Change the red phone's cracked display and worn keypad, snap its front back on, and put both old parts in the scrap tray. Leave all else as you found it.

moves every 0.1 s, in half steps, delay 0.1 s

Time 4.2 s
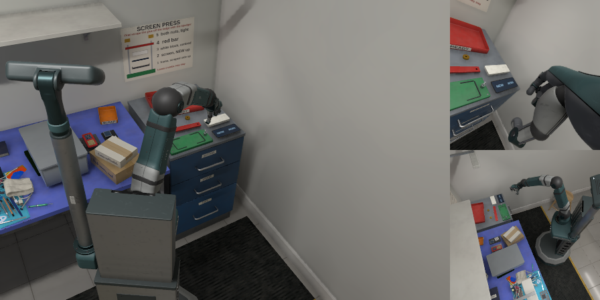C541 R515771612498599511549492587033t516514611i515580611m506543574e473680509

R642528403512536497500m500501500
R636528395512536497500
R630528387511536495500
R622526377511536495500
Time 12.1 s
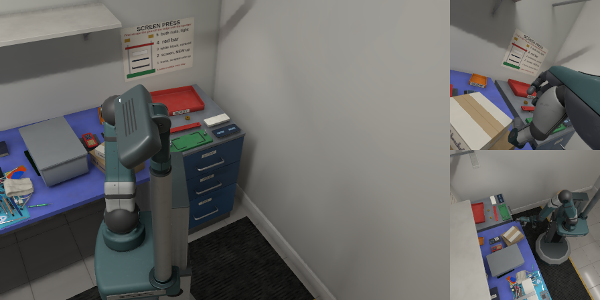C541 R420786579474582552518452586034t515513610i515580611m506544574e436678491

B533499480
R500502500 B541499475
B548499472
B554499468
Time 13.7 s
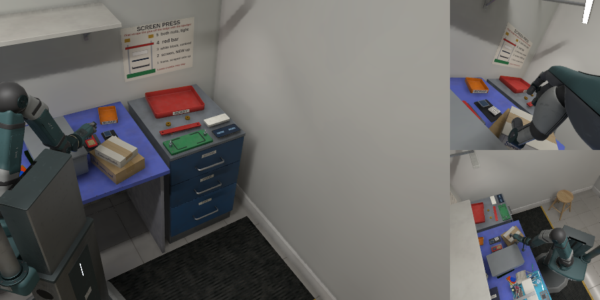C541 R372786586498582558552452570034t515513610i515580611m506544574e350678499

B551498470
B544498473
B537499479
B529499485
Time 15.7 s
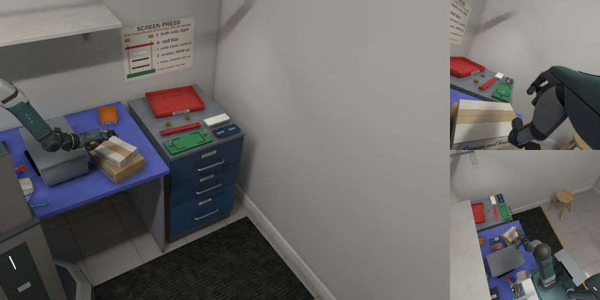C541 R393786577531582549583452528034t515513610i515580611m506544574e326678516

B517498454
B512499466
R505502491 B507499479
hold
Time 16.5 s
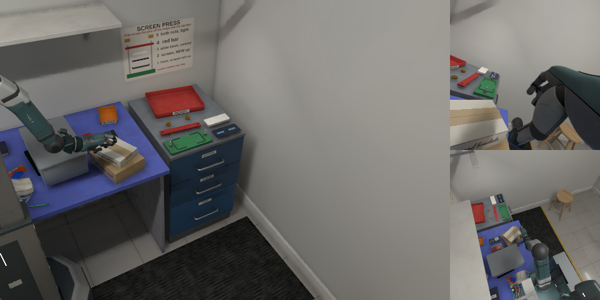C541 R400786571537582545586452518034t515513610i515580611m506544574e325678519

hold
hold
hold
R503508505499496503500 B500500500
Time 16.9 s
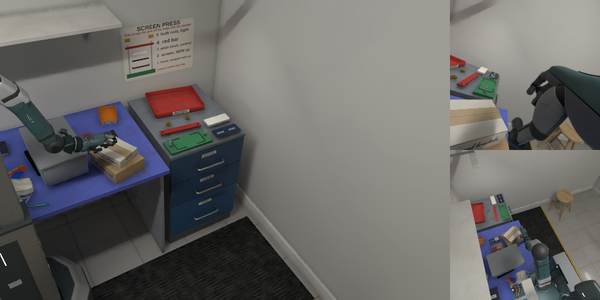C541 R400786571537582545586452518034t515513610i515580611m506544574e326678519

R498514521497494508500
R494522540492490512500
R488530556490486516500
R483536572488482521500
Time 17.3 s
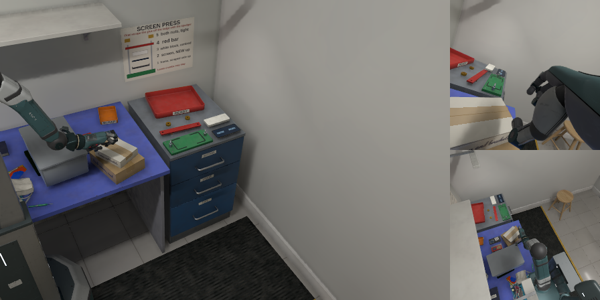C541 R398789578529585543587458524034t515513610i515580611m506544574e326679521

R476540582485480525500
R468540583483480525500
R462542579480480524500
R458540575480480524500
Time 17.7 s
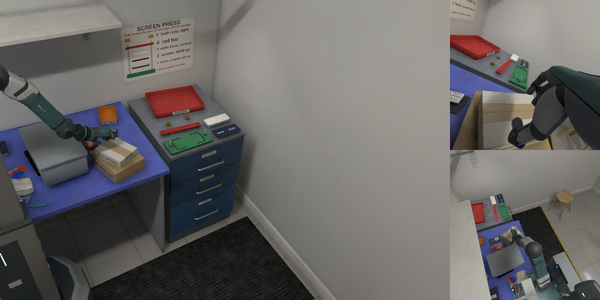C541 R391798595509593535589477539034t515513610i515580611m506544574e327682529

R451538571480482523500
R446536565478482524500
R441536558477482522500
R439536555477482522500
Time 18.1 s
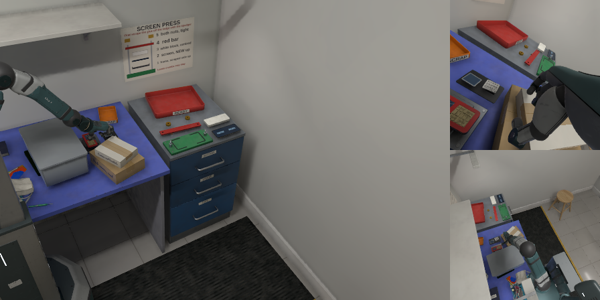C541 R380806610489597520585499553034t515513610i515580611m506544574e327686538

R440540552476484520500
R451546542481486516500
R465552529487490510500
R483546515494494507500
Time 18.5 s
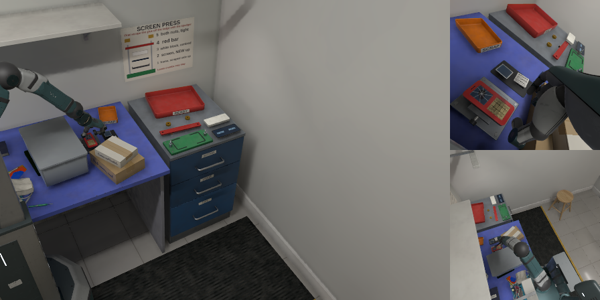C541 R367814620476597503578518560034t515513610i515580611m506544574e327692547

R495536503497498503500
R503522497
R505512496
R505506496
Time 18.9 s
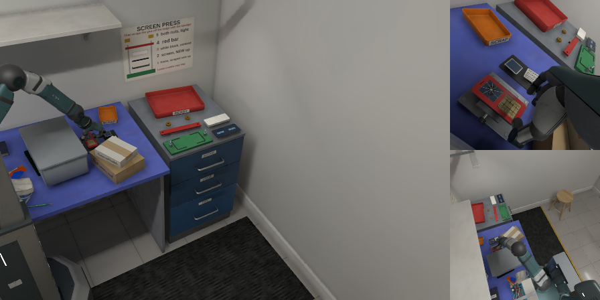C541 R365821621474596500576521561034t515513610i515580611m506544574e328697552

hold
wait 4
R508500494
R511500490
hold
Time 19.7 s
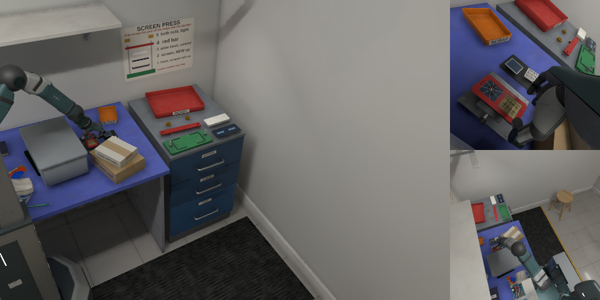C541 R365821621474597500577521561034t515513610i515580611m506544574e329697553

hold
hold
hold
R501502493
R498502490
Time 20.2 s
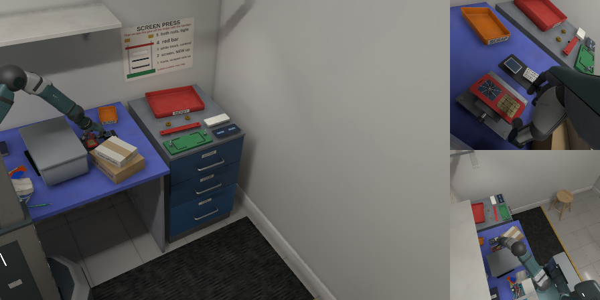C541 R366821621474597500577520561034t515513610i515580611m506544574e329697552

R497500488
R497500488
R495500489
R495502489
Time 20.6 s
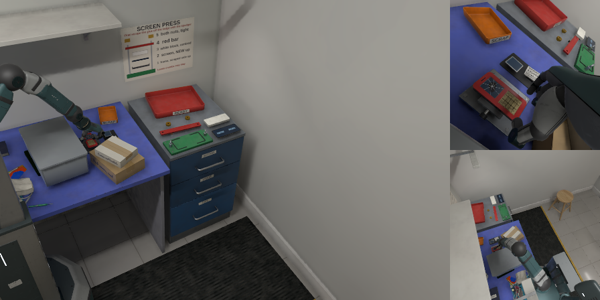C541 R364821619474597500577520561034t515513610i515580611m506544574e328696552

R497502488
R496502486501500502500
R494500487
R495500489
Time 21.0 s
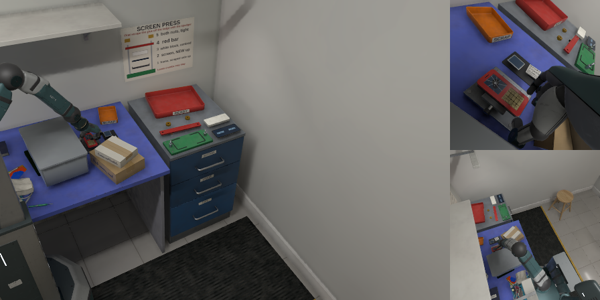C541 R362821618474596501577521561034t515513610i515580611m506544574e327695551

R497502488
R497502488503500501500
R497502488
R495500489
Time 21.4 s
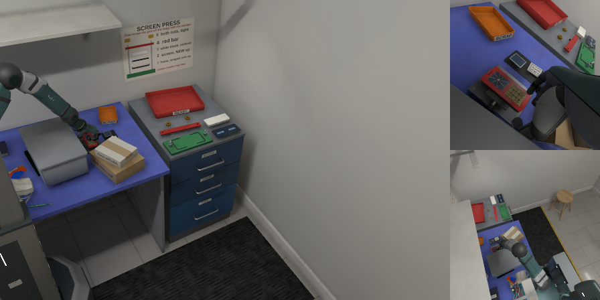C541 R360821616473596501577520561034t516514610i515580611m506544574e326694551

R494502487
R496502486t500498499
R496502486
R497500488t499498499
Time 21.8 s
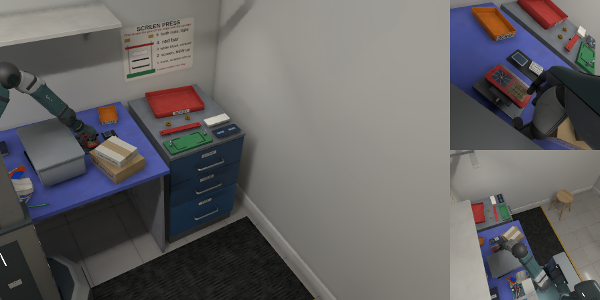C541 R358821615473596501577520561033t516514610i515580611m506544574e325693550

R496500486
R496500486
R497502488t500498500
R497502488
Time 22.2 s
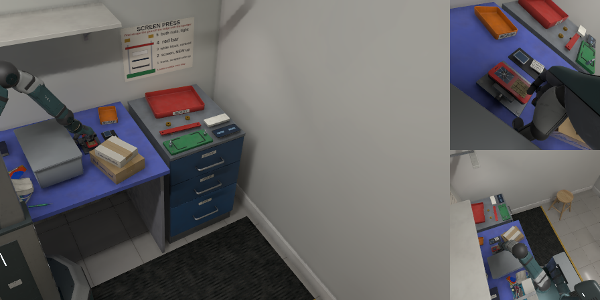C541 R356821613473596502576520561034t515513609i515580611m506544574e324692549

R496502486501500502500
R497500488
R500500491
Rt501499501
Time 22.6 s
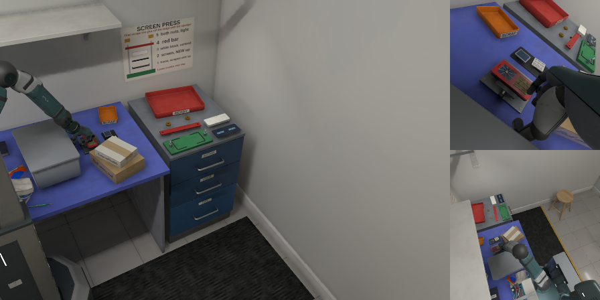C541 R354821612473596502576521561035t515513609i515580611m506544574e324691549

R506502495
hold
hold
Rt500501500
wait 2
R515504500505502497500
R523504507512504497500
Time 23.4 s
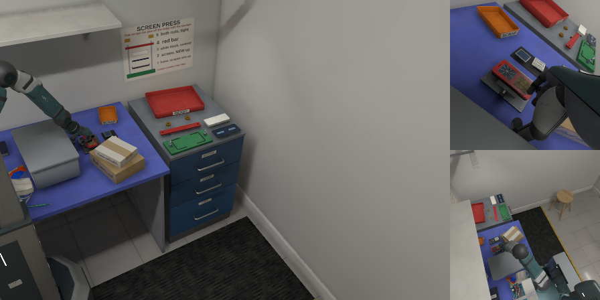C541 R353821612473596502576521561034t516513610i515580611m506544574e324691549

R530506513515508495500
R534508517519510493500
R534508515519508493500
R530508513515508495500
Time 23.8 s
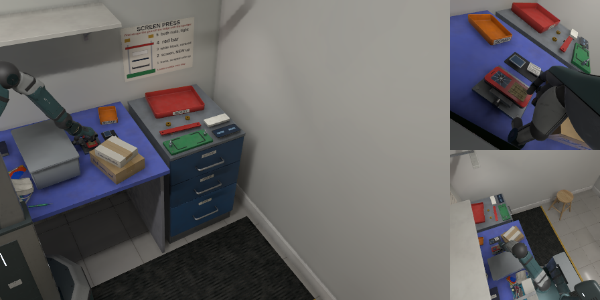C541 R359822616478596514581510558034t516513610i515580611m506544574e326694551

R526506508514506496500
R522504505510504498500
R519504502508502498500
R516502501506502499500
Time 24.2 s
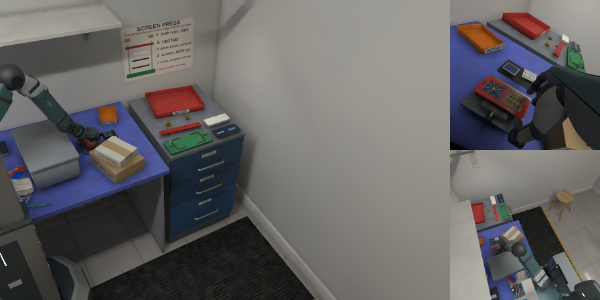C541 R362823619481596522583504556034t516513610i515580611m506544574e328696552

R513502499506502499500
R513502499
R510504498504500498500
R510502498
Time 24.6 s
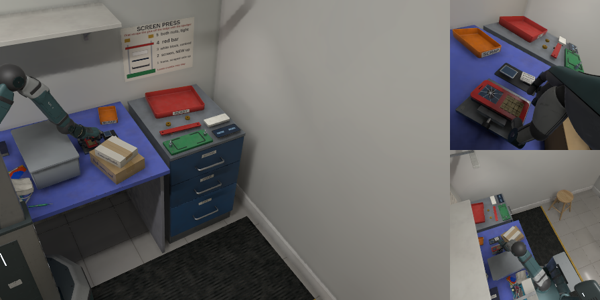C541 R364823620482595526584501554034t516513610i515580611m506544574e329697552

hold
hold
hold
R506518493
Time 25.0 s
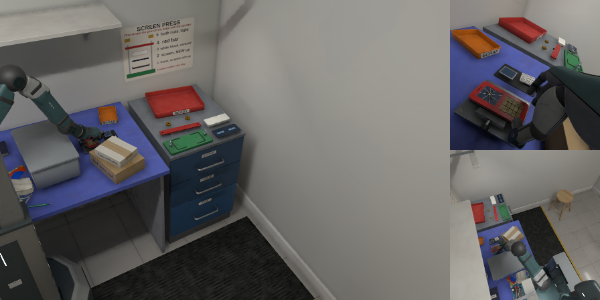C541 R364823621483595527584500554034t516513610i515580611m506544574e329697553

R506534493
R507540492
R508532494
R506518495
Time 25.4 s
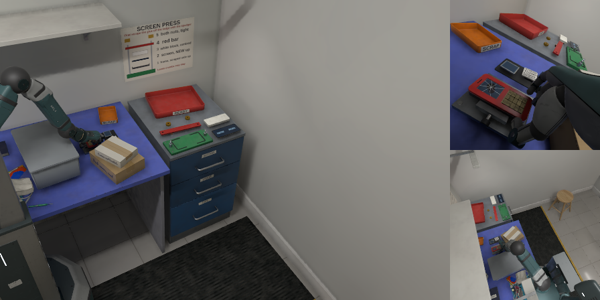C541 R364829620483595527584500554034t516513610i515580611m506544574e331700555

hold
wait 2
Rt501505496i501495496
hold
Rt500504497
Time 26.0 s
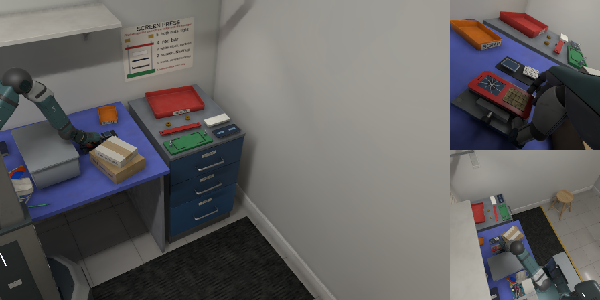C541 R364831620483595527584500554033t516514609i516579610m506544574e331702556

Rt499499500i499501500
Rt499505500i500495499m500500498
Rt500511498i501489497m500500497
Rt501516497i502485495m500500497
Rm500500497
Rt502517495i503484494m500500497
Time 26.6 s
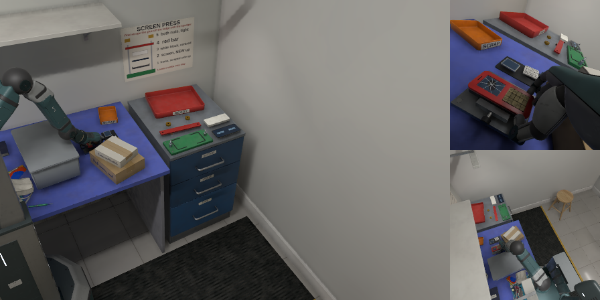C541 R364831620483595527584500554027t516518607i516575608m506544572e331702556

Rm500500497
Rm500500497
Rm500500497
hold
R507498497m500500497
R509494496
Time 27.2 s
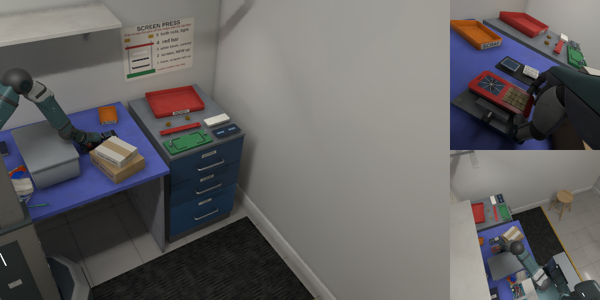C541 R364831620483595527584500554027t516519607i517576608m506544566e331702556

R509488496m500500497
R510484498
R510484498
R507486497
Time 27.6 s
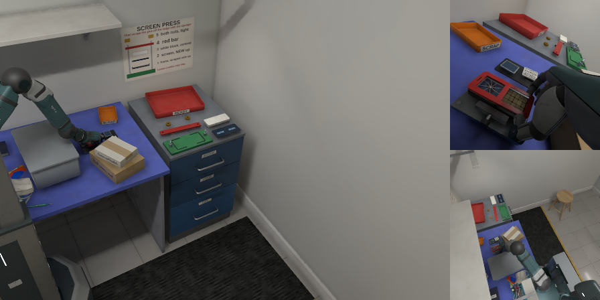C541 R365829621483595527584499554026t516519607i517575607m506544563e331701555

R506482495
R506478493
R506482493
hold
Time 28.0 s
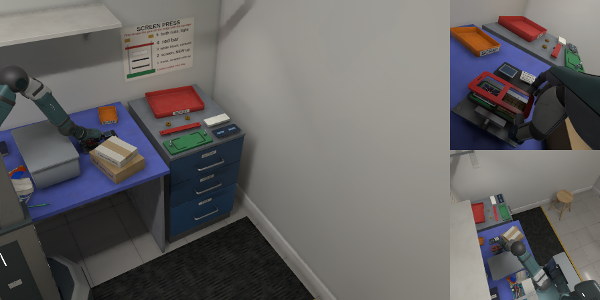C541 R365825621483595527584500554026t517519607i517575607m506544563e330698553

hold
R506502495
hold
R503498501t501515495i501486495m500501500
R499494512501496502500t501514496i501488496
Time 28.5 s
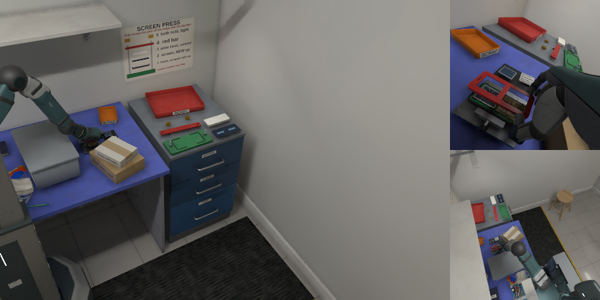C541 R365824621483595527584500554026t517519607i517575607m506544563e329697553

R489492529501494502500t501513496i501489497
R479496549501490502500t501512497
R469500572501486502500t501511497i502489497
R463502586499484503500
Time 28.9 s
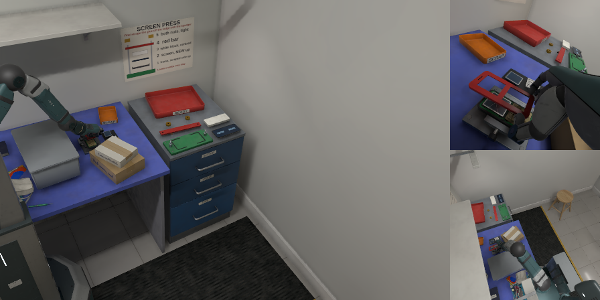C541 R362822627481595526582500558027t517519607i516576608m506545563e327698555

R458504590499484503500i502490497
R458510590501486502500i501490497
R466526575501488502500t501510497
R480548547
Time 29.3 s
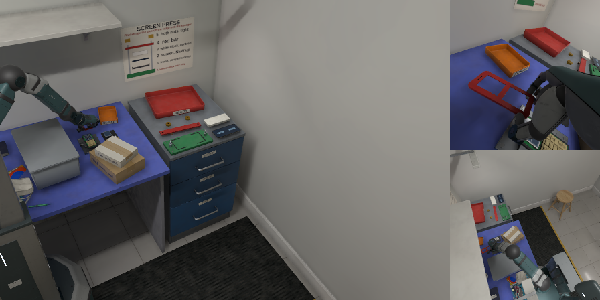C541 R353823646478595523575502566027t517519607i517576608m506545563e323704563

R491558519503496501500
R499552503t500510498
R505538496
R506526495
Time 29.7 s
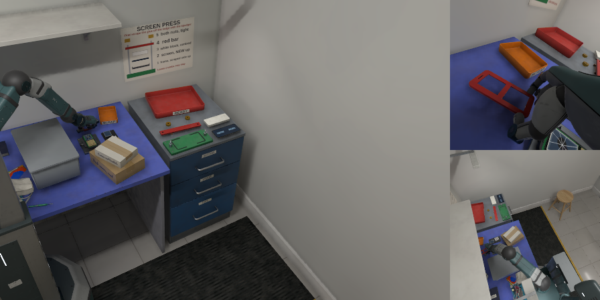C541 R349833653477595522573502569027t518519607i516576608m506545563e323713569

R507516497
hold
hold
R506502495
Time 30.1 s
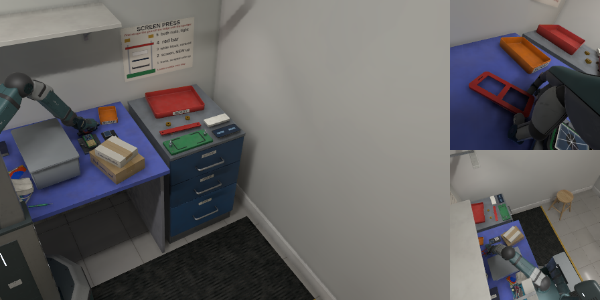C541 R349837653477595523573501568027t517519607i516576608m506545563e324716571

hold
Rt500505499i501495499
Rt501500500i500499500
Rt499498500i500502500
Rt499496502i499504502
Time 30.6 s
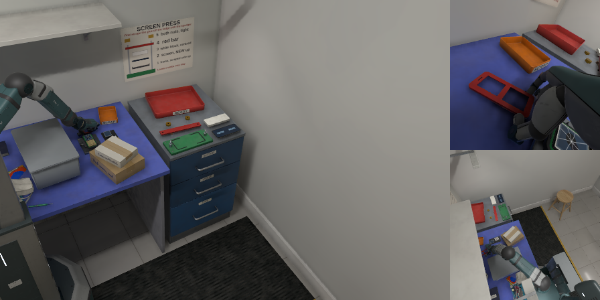C541 R349837653477595523573501568029t517517607i516577608m506545563e324716571

Rt499496503i499504503
hold
hold
Ri499503502
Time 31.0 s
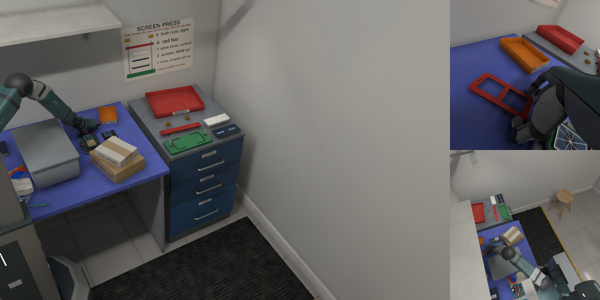C541 R349837653477595523573501568033t516514610i515579610m506545563e324716571

R505498496t499498501
R505484496
R506464493
R509440487501502502500t500500499m500499504
R515436466503508503500i501499499m500499507
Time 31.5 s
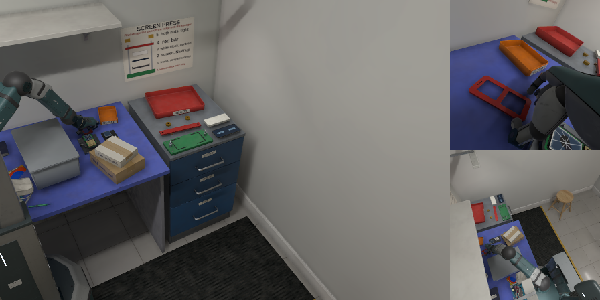C541 R349833653477595523573501568036t516513610i515582612m506545563e323713569

R526446437507516506500m500498508
R530470422508520507500t499500500i500499499m500500506
R528492423508520507500m500500504
R523508441507514506500m500500503
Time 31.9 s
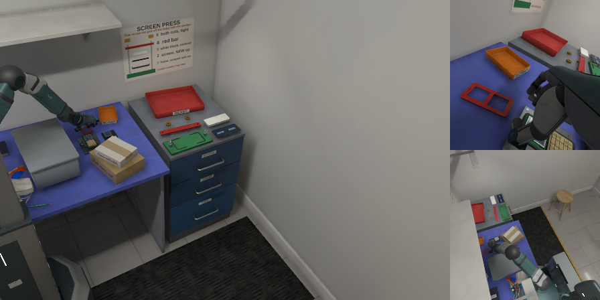C541 R353822643477593529579501561034t516513610i516581611m506543571e323702561

R518516463503508503500m500500502
R513514481
hold
hold
